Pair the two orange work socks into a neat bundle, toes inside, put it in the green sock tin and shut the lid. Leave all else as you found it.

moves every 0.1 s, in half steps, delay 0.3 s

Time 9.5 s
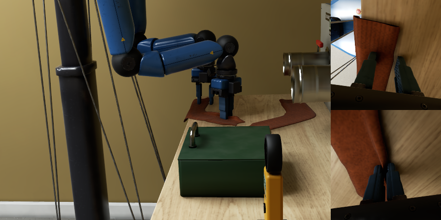C515 R544618639496600497578505562002e468564628 L531618692495600502597505475020e469564737

hold
hold
R503500498500516500500 L537500511500516500500
R505494497500534500500 L570494522500534500500
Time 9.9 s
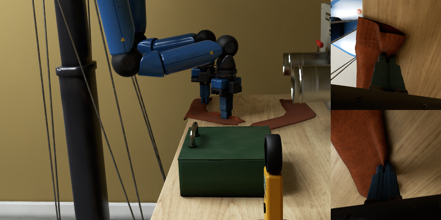C515 R544618639496600497578505562002e468564628 L531618692495600502597505475004e469564737

R507494496500538500500 L581492520500538500500
R505494497500536500500 L576494512501536497500
R501498497500536500500 L571498503501536497500
R499502498500532500500 L562502499500532500500
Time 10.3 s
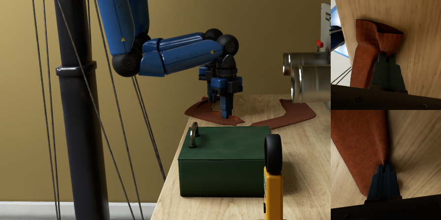C515 R545617638496600498589505546002e468564628 L542617695495600502590506457004e476564732

R499502498500518500500 L537502500500518500500
R502500499500506500500 L513500499
R500500500
hold
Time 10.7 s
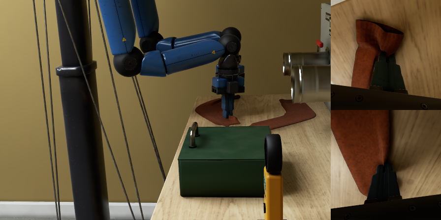C515 R545617638495600499597505526002e469564627 L555617695495600503579506439004e486563727

hold
hold
R500500500500500500536 L498500501500502500534
hold
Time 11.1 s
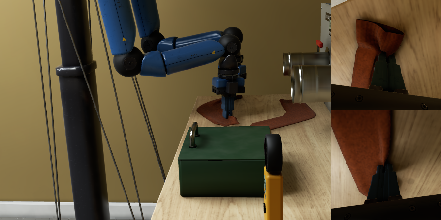C515 R545617638495600499597505525002e469564627 L555617695496600503579505439004e486563727

L500500500
hold
hold
hold
hold
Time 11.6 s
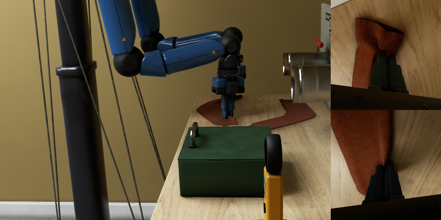C515 R545617638495600499597505525028e469564627 L555617695496600503578505438027e486563727

hold
R502482499501500497500 L502480499499500498500
R505450497500500496500 L508446498498500497500
R508440491500510496500 L527436491493490495500
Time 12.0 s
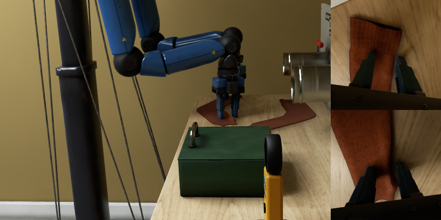C515 R545617638495600499597505525038e469564627 L555617695496600503578505438038e486563727

R516454484500528496500 L560452479484474500500
R522474478500542496500 L584474470479464503500
R527488475499550498500 L597488467477460504500
R529494474499554498500 L600494465477460504500
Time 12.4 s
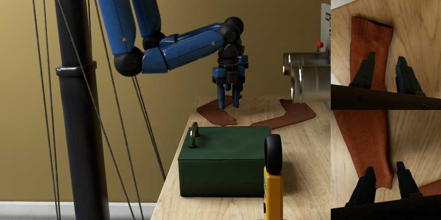C515 R547606636499600499599501515038e470563627 L562606693498600496584500445038e491562726

R528498472498554497500 L600494465474460503500
R527498471498554497500 L598494466474460503500
R529496470500554496500 L597494467476460502500
R529498470500554496500 L576494475482470501500
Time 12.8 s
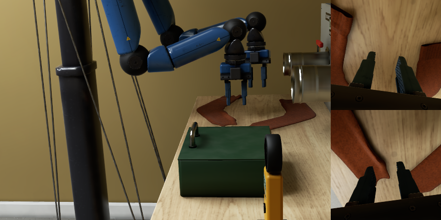C515 R553605630500600499597499476038e475563627 L584604685498597478596496474038e509557722

R529498470498554497500 L535496489491486501500
R527498471498554497500 L508500498
R527498471498554497500
R522498478499540498500
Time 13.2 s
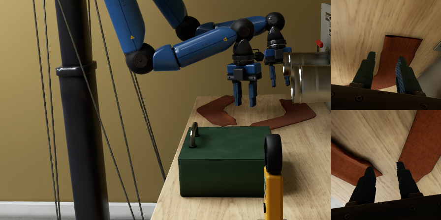C515 R561604622502600497575496434038e480562626 L600603680502594465600496496038e521551721

R510498490499518498500
hold
R498500501500500500500
hold
